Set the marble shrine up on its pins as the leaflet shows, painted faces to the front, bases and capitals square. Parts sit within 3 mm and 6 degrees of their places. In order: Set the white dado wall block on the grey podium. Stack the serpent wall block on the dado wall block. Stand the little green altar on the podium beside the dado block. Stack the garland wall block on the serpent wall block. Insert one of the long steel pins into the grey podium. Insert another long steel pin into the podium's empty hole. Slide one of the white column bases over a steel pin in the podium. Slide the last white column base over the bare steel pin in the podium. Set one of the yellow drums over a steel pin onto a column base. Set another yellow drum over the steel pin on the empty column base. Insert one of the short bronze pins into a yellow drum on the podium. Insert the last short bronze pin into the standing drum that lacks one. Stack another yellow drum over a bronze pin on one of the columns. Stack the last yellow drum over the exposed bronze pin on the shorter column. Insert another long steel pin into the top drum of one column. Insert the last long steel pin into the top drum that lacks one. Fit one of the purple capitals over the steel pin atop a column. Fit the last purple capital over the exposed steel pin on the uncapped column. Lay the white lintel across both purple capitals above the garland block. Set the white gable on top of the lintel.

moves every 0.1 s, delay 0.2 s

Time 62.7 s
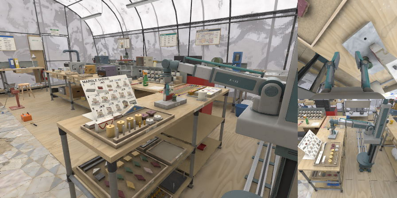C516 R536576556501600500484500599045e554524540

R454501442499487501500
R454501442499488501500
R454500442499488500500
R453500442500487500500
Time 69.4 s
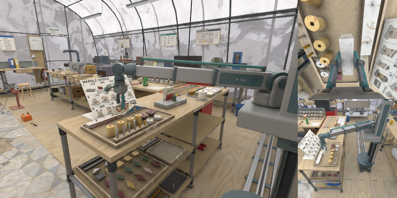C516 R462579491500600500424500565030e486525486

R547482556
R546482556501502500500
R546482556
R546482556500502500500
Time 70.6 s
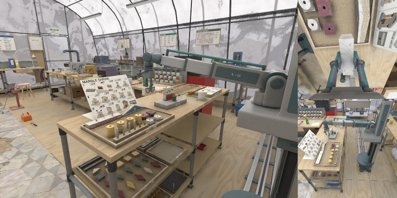C516 R506564545500600499427500569030e526511533

R547482556501501499500
R546483556
R546482556501502500500
R546482555
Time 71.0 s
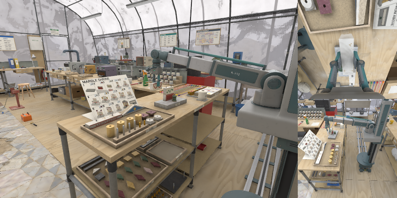C516 R520558563500600500428500570030e539507548

R547483555
R546486555500501500500
R544488553
R537493545
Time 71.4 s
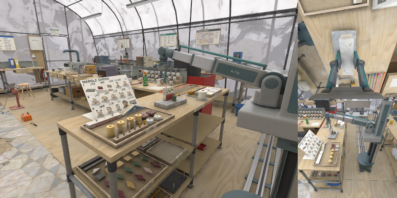C516 R536553583499600500429500571030e555502567

R529498535
R518505522
R509510511
R504511504
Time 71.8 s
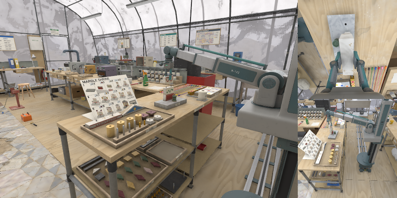C516 R546552595499600500430500571030e563501577

R501509501
R500506500
hold
hold
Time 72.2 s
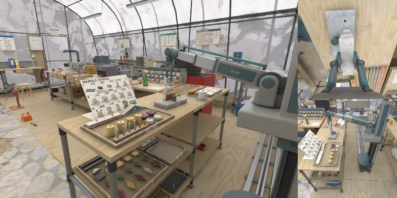C516 R547555597500600500430500571030e564504579

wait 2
R501499499
R501502499
R501504499
R500505500
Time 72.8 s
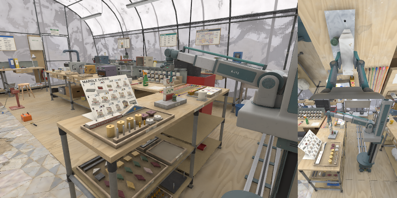C516 R547556597500600500430500571030e564505579

R500506500
R500506500
R500506500
R500505500
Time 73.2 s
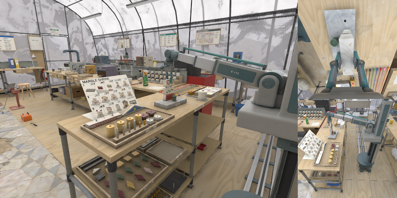C516 R547559597500600500430500571030e565506579

hold
R500502500
hold
R500502499500500500510
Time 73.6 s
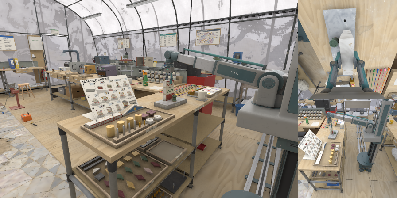C516 R547561597500600500430500571030e565508579

hold
hold
hold
hold
